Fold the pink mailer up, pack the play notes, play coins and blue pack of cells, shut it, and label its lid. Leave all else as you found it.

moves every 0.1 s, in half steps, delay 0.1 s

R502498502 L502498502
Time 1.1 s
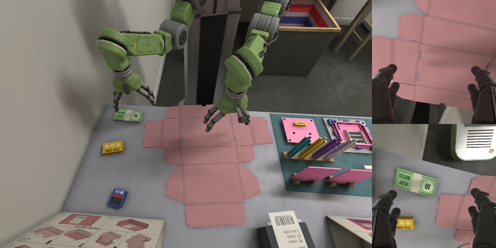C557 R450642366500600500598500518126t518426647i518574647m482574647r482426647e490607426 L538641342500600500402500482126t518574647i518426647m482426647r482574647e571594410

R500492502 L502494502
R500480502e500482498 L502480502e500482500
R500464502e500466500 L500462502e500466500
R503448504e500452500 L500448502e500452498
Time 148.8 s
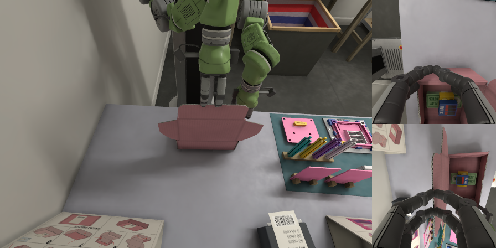C557 R518595327499595470503530595000t518495646i518506646m482505645r482494645e489576404 L553645352499600498496498400000t518504646i518492647m482465647r482541646e565591429

R501522536
R500530539t500507498
R500540539i500492497
R501552535i500491496r500507498
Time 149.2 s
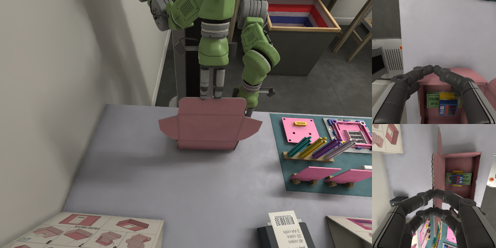C557 R518596334500595469504531595000t518496646i518506646m482504645r482495645e488578410 L553645352499600498496498400000t518505647i518492647m482466646r482541646e565591428

R501564526
R499566516
R500552508502500500500 Li500504498
R499544504496500501500m500493497 Lt500498498
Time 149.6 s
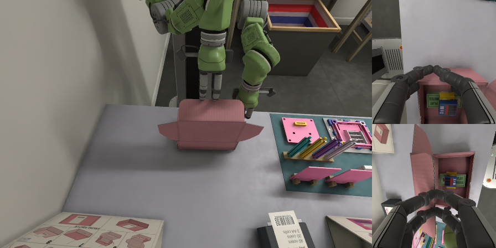C557 R518606340499595470503530595000t518497646i518506646m482505646r482496645e486584415 L553645352499600499496499400000t518505647i518492647m482465646r482540646e565591428

R500538498488500500500i500492497
R499538494480500502500
R498542492476500501500
R498542490472500502500r500508497
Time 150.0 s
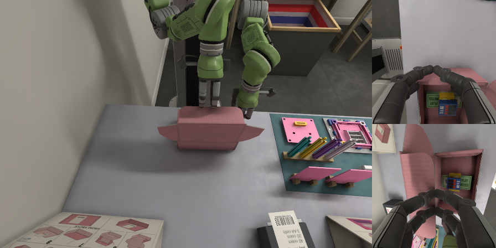C557 R518613339498592461503539592000t518497646i518507647m482506647r482495646e485591420 L553645352499600499496499400000t518505646i518492646m482465646r482540646e565590428

R498538488469500500500t500506497i500489495m500490495r500509496
R500534488469500500500t500508496i500487494m500488494r500511495
R500530488471500500500i500486494m500487494r500512495
R501520494482500500500t500509496i500484493m500486493r500513494
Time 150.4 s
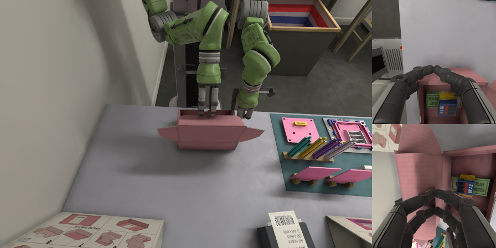C557 R518620336498582443503557582000t518496646i518507647m482506646r482494646e481600428 L553645352499600499496499400000t518505646i518492646m482465646r482540646e565590428

R500508498492500500500t500510495i500483492m500485492r500514493
Rt500511494i500482491m500483491r500515492
R498500500502500500500t500512494i500481490m500482491r500517491
R492486510512500500500t500513493i500480489m500481490r500518491 Lt500498499
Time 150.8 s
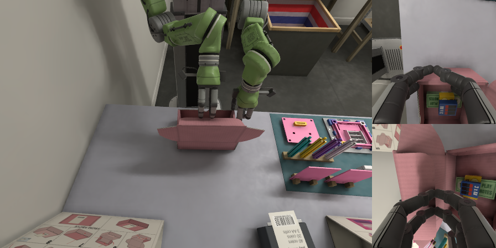C557 R518621335498579439503561579000t518497646i518507647m482506646r482495646e479602432 L553645352499600499496499400000t518505646i518492646m482465646r482540646e565590428

R485468519524500499500t500514493i500479489m500480489r500519490
R483458526531500500500i500477488m500479488r500520489 Li500503499
R481456526533500500500t501512493i500481490m500482490r500516491
R469460527535500499500t501516491i500475486m500477487r500522488
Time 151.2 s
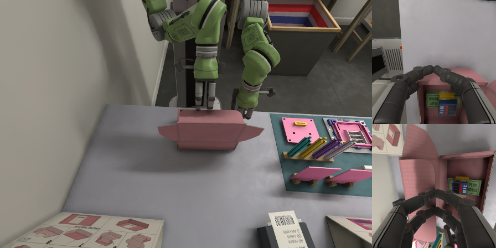C557 R515615340498588452503548588000t518497646i518507647m482505646r482495646e480598428 L553645352499600499496499400000t518505646i518492646m482465646r482540646e565590428

R454462525535500499500t500517491i500474485m500475486r500523487
R446464527532500498500t500518490i500473484m500474485r500524486
R450466524530500498500i500472483m500473484r500525485
R469476516520500500500t500519489i500471482m500472483r500526484
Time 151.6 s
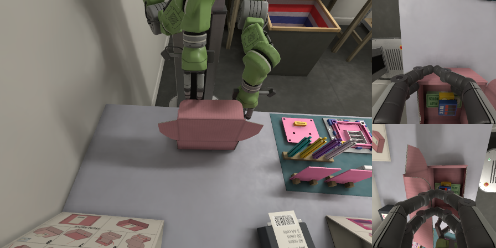C557 R506608346500596473504527596000t518497646i518507646m482505646r482495645e480589423 L553645352499600499496499400000t518505646i518492646m482465646r482540646e565590428

R487488507510500500500t500520488i500470481m500471482r500527483e494466501 Le500502498
Ri500469480m500470481r500529482
Rt500521488i500468480
Rt500515492i500477487m500478487r500521488
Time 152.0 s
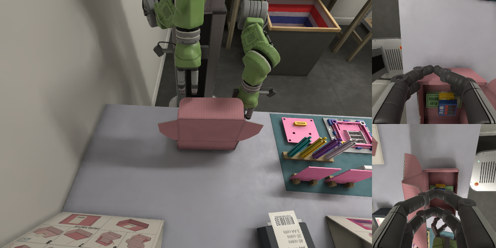C557 R503605347500598479504521598000t518497646i518507646m482505646r482495645e479582422 L553645352499600499496499400000t518505646i518492646m482467646r482539646e565591428

Rt500508495i500486493m500488493r500511494
Rt500501499i500496498m500498498r500501499
Rt500501499i500497498
Rt500501499r500501499
R494502501m500497499 L503502504
R464512501503500495500t500497499i500500499m500501499r500498499e484502511 L518476498502500502500t500502500i500500499m500505500r500496501e499500496
R429524500506498489500t500490500i500508501m500509501r500491501 L539448490503500505500t500509500i500493500m500510500r500486501
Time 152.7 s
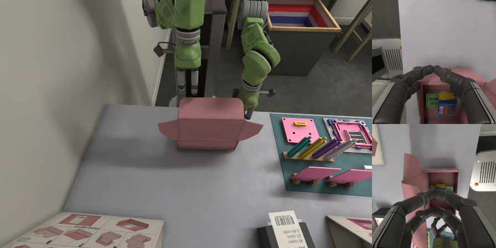C557 R503606347500598479504521598000t518495646i518507646m482507646r482493645e478582423 L553645352499600499496499400000t518505646i518492646m482468646r482539646e565591428

R408530500507498486500t500486500i500513501m500513501r500487501 L556438475502498512500t500514501i500488501m500513501r500480501
R406530500507498486500t500489501 L568448464501498516500r500483500
R409530502507500486500i500506500 L575454458502500520500m500506500
R410530498507498486500m500502500r500498500 L574456453502500520500t500501500i500498500
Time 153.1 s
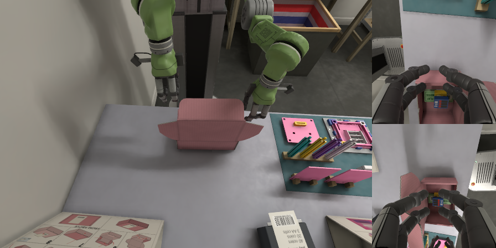C557 R487611347509598484504515599020t518482646i518518647m482517647r482482646e472584425 L563635347492600500497500400019t518518647i518483647m482479647r482523647e568587423

R418532486509498486500t500501500 L555460438502500520500
R429536471512498487500t500501500r500501500 L529468423502500518500i500501500
R447540449516498487500i500499500 L501478412500500512500e517458413
R465540429518498486500m500499500 L480488418499500506500t500499500e505462424
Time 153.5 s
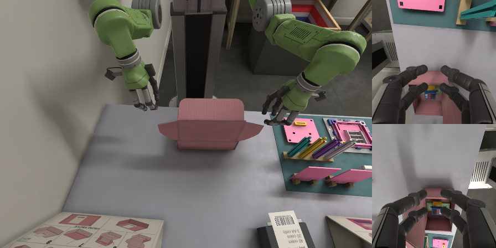C557 R471618344519598491504508600022t518481646i518519647m482519647r482481646e467584421 L574627335477597502496501400023t518519647i518481647m482482646r482519647e575580408

R492534418513500491500t500501500r500501500 L478494449
R513524424i500499500 L488496482498498500500
R519508453
L502498508
